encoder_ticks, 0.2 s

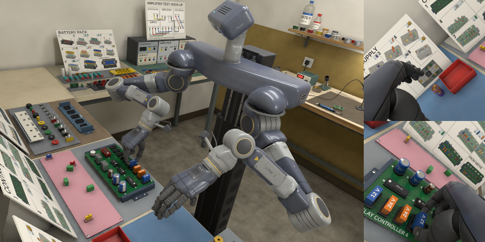R joints 52 65 -108 138 24 -94 84, 343 -123 61, 0 1 -100, 100 0 0, 13, tips 15 27 124, 15 65 125, 7 45 63, -10 42 56, -22 42 51. L joints 73 62 -64 128 56 -84 27, 440 235 191, 19 -4 -98, -96 20 -20, 96, tips 15 12 123, 21 -106 124, 4 -106 125, -13 -107 122, -28 -104 102. Torso joints 560. Base. Camera 832 599 741, -62 -62 -48, -75 64 14
2635,2792,825,3617,2318,977,3009,13,15,27,124,15,65,125,7,45,63,-10,42,56,-22,42,51,2883,2757,1316,3507,2687,1097,2355,96,15,12,123,21,-106,124,4,-106,125,-13,-107,122,-28,-104,102,560,0,0,2048

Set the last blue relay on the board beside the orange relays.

2654,2790,806,3618,2303,1002,3007,0,16,39,121,16,54,122,7,45,63,-10,42,57,-22,42,51,2883,2757,1316,3507,2687,1097,2355,96,15,12,123,21,-106,124,4,-106,125,-13,-107,122,-28,-104,102,560,0,0,2048
